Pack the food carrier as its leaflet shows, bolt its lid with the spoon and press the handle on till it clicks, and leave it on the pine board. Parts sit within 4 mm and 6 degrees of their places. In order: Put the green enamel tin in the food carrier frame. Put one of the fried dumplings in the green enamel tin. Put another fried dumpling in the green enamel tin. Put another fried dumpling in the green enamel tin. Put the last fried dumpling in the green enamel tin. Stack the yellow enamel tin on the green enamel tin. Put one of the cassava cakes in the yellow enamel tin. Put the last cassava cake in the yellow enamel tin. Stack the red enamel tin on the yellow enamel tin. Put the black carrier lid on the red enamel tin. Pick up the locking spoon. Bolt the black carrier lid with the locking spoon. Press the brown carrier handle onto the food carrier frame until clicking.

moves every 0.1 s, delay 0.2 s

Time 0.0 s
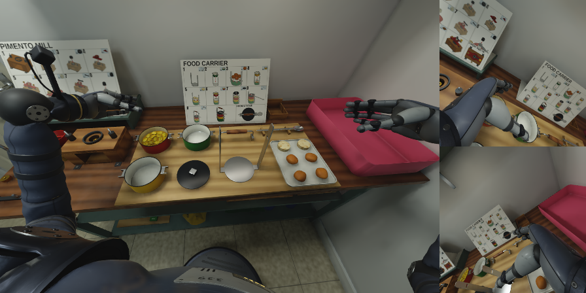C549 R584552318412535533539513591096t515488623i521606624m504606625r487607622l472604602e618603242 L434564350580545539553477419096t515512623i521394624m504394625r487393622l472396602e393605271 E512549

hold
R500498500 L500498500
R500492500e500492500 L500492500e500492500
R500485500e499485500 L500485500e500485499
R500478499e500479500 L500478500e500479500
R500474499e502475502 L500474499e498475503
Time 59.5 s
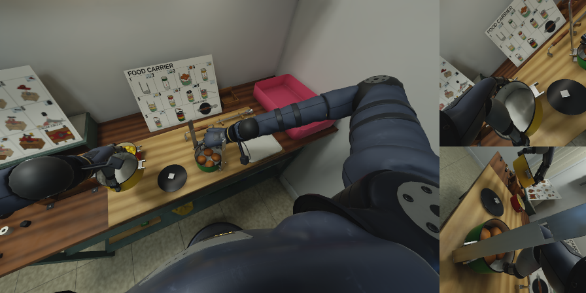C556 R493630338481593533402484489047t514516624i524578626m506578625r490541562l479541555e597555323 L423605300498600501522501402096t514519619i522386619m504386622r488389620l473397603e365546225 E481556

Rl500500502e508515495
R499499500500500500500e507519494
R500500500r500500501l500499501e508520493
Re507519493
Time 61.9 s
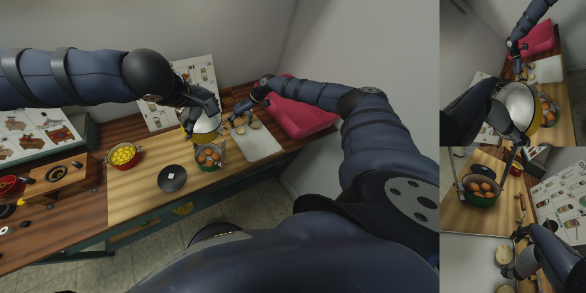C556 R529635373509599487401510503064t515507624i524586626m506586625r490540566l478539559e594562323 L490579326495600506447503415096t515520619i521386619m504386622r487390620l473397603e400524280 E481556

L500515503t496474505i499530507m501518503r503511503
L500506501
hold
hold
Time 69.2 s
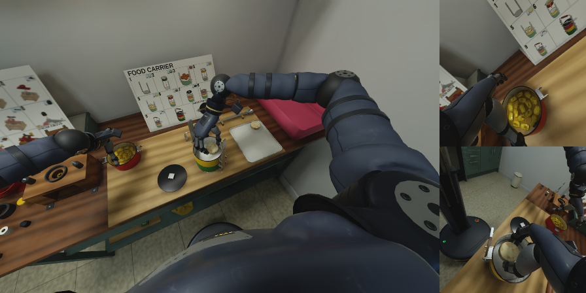C556 R494616327521597486417510445040t515519624i524574626m506574625r490542560l479541554e578557331 L395628332500600500536499407096t515534608i521372609m504372610r488371606l470376585e369553241 E481556

R504524498
R503520498t500503500m500498500
R502514499t500501500i500499500m500499500
R501508499t500499500i500501500m500501500e500500500
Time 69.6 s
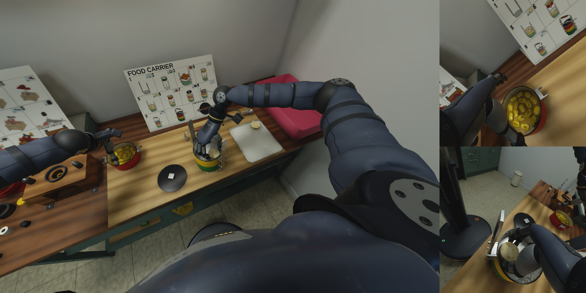C556 R496626326521597486417510445040t515519624i524574626m506574625r490542560l479541554e579561330 L395628332500600500536499407096t515534608i521372609m504372610r488371606l470376585e369553241 E481556

R500504500t500498500i500502500m500502500
R500501500t500497500i500504500m500503500
Rt500497500m500503500
Rt500497500
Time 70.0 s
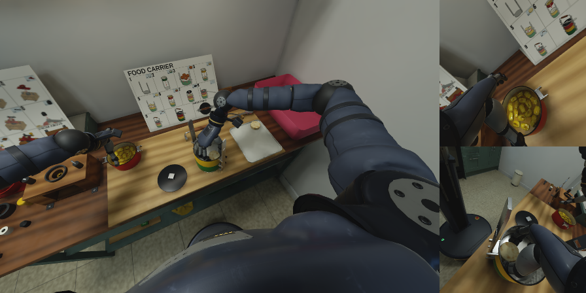C556 R496629326521597486417510445043t515518624i524576626m506575625r490542560l479541554e579562330 L395628332500600500536499407096t515534608i521372609m504372610r488371606l470376585e369553241 E481556

Rt501497500m500502500
Rt501496500
hold
Rt501496500m500501500
R501499500t501495500
R501496500
R500490501
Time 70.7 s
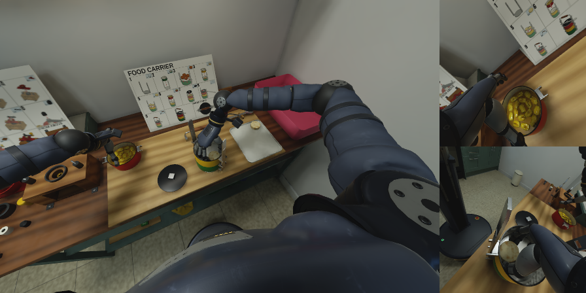C556 R496629326521597486417510445047t515517624i524579626m507578625r490542560l479541554e579562330 L395628332500600500536499407096t515534608i521372609m504372610r488371606l470376585e369553241 E481556

R499480502t501495500m500499500
R500471504501501500500
R505466509503504501500t500499500i500501500r500500501l500500501
R512466514505507502500t499503500r500500502l500500502
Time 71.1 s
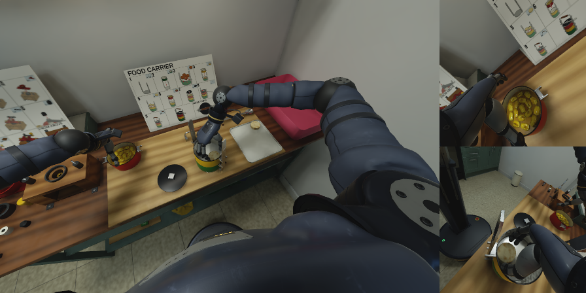C556 R496623327521597486417510445051t516513624i524579626m507578625r490542560l479541554e579561330 L395628332500600500536499407096t515534608i521372609m504372610r488371606l470376585e369553241 E481556

R521474521507510503500i500500499l500498503e529483490
R528485526509513503500t499500500i499502499m500503500r500500502l500498503e534484486
R531498528510515503500r500500502l500499503e536494482
R531508527511516503500t500496500i500504500m500505500r500500502e535499480
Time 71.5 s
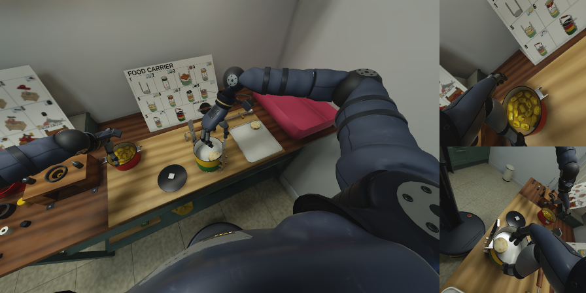C556 R502611334516598493411512457049t515514624i524579625m506578625r490542562l479539557e587554328 L395629332500600500536499407096t515534608i521372609m504372610r488371606l470376585e369553241 E481556

R531514527511516503500m500504500
R531516528511515503500t500496500i500503500m500504500r500499501
R530516528511515504500t500496500i500504500m500504500r500499501
R531517528511515504500i500503500
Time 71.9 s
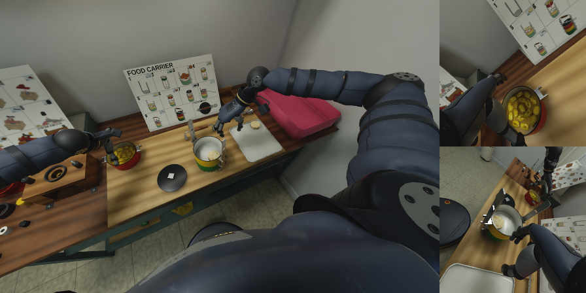C556 R515614346512599505403512481057t515511624i524583625m507583625r490542564l478539559e601552320 L395628332500600499536499407096t515534608i521372609m504372610r488371606l470376585e368553241 E481556

R531517528511515503500r500499501
R530517528511515503500
R530517527511515504500
R530517527511515504500r500500501
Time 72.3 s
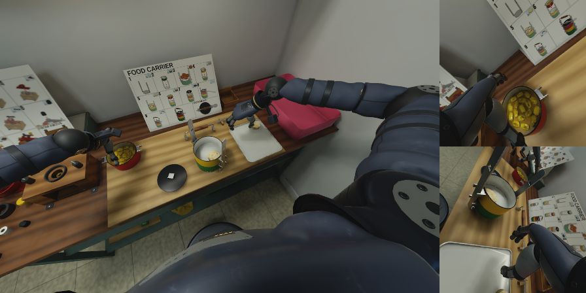C556 R528621359509598519400508505063t515508624i524586625m507586625r490541565l478539559e611554311 L395628332500600500536499407096t515534608i521372609m504372610r488371606l470376585e368553241 E481556

R531517527511515503500e510501488
R530517528511515503500e507501491
R528517527511515503500
R526516524510514503500
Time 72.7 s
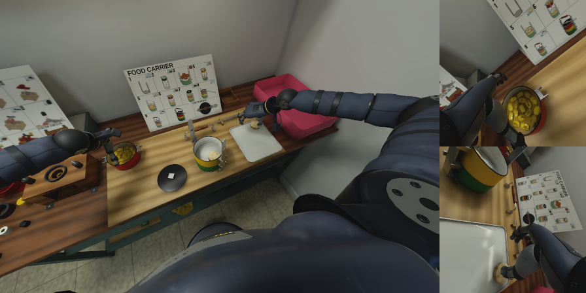C556 R541629372510594532404501528064t515508624i524586625m507586625r490540566l478539559e617555305 L395628332500600500536500407096t515534608i521372609m504372610r488371606l470376585e368553241 E481556

R520512518508510503500
R513507512505507502500
R507503506
R502500503501501500500
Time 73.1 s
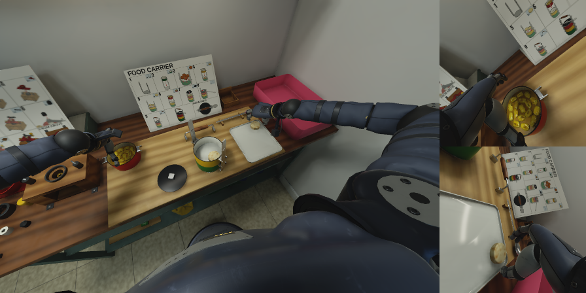C556 R551635381512590541410492544064t515508624i524586625m507586625r490540566l478539559e619558302 L395628332500600500536499407096t515534608i521372609m504372610r488371606l470376585e368553241 E481556

R500500500
hold
hold
R499502498502497499500
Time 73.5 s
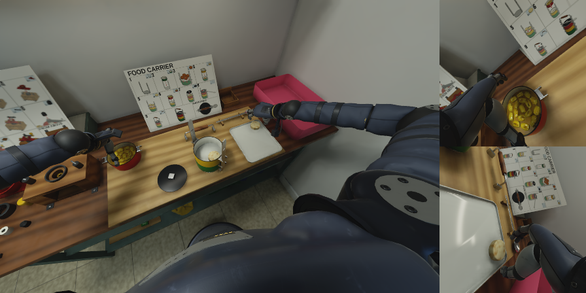C556 R552635382513590542411491545064t515508624i524586625m507586625r490540566l478539559e619559302 L395628332500600500536499407096t515534608i521372609m504372610r488371606l470376585e369553241 E481556

R497504497504494498500
R496506495506491497500
R496509495507489497500
R498514498505492498500
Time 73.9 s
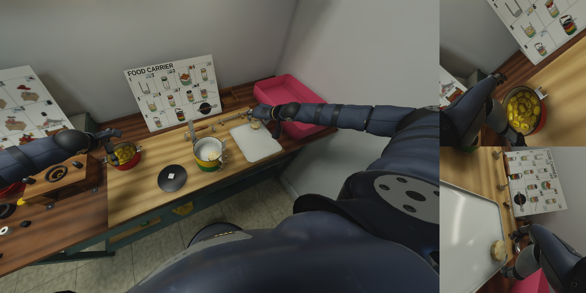C556 R551636382512588547409491540064t515508624i524586625m507586625r490540566l478539559e619559302 L395628332500600500536499407096t515534608i521372609m504372610r488371606l470376585e369553241 E481556

R499517502503495499500t500504500i500495500m500496500
R500514503t500512500i500487500m500488500
R501509502t500512500m500488500
R500504501t500511500i500488500m500488500
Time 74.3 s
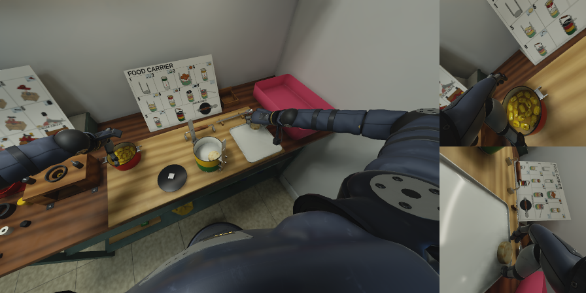C556 R550642381509584553405492529059t515509624i524583625m507584625r490540566l478539559e618562302 L395628332500600500536499407096t515534608i521372609m504372610r488371606l470376585e369553241 E481556

Rt501500500i500499500m500501500
Rt501505499i499498499m500501499r500500498l501500499
Ri499499499r500500497l501500497
Rt501507499i499496499m500497499
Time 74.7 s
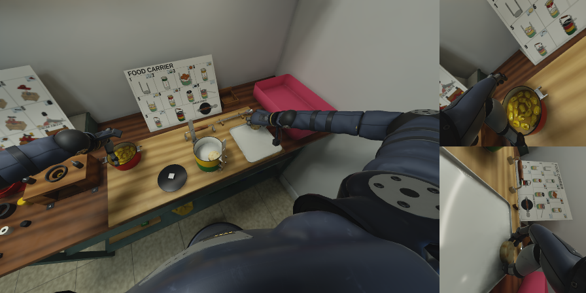C556 R550644382509584554405491529046t514515625i524576626m507575625r490540566l478539559e618563303 L395628332500600500536500407096t515534608i521372609m504372610r488371606l470376585e369553241 E481556

Ri500495500r500500497
Rr500500497l500500498
Rt502506500l500500498
Rr500500497l500501498
hold
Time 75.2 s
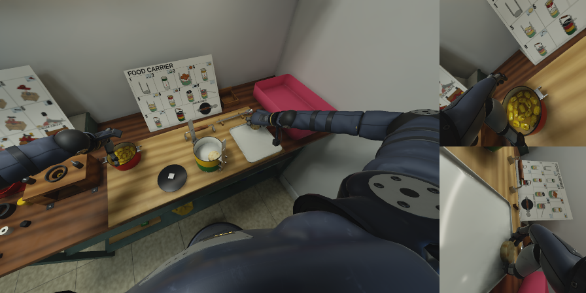C556 R550644382509584553405491529043t514517624i524575625m507575624r490540562l479539556e617563303 L395628332500600500536499407096t515534608i521372609m504372610r488371606l470376585e369553241 E481556

hold
R500499500r500501499l500501499 L500504500500499500500
R500495500 L500509500500498500500
R497487499500499500500t501507499i499495499m500497500 L501514500500497500500
R493479498500496500500r499501499 L501517500501496500500
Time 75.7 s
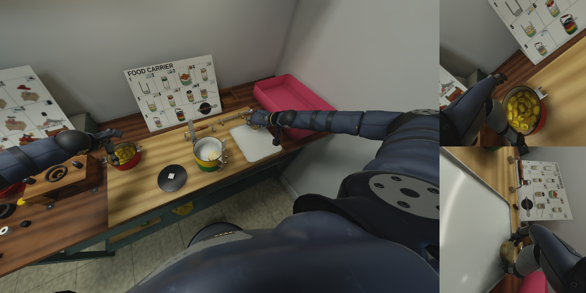C556 R550643382509584553405492529042t515517624i524575625m507574624r490541559l478541553e617563303 L395630332500600500537499407096t515534608i521372609m504372610r488371606l470376585e369553241 E481556

R484472495500492500500 L501518500
R475468492500488500500 L500517499t500498503i500504504m500504504r500504504l501504505
R469469490500485500500 L500513498t500490508i500512509m500512509r500512509l502511511
R467472489500484500500 L501508497t500489509i500513510m500512510r500512509l502511511
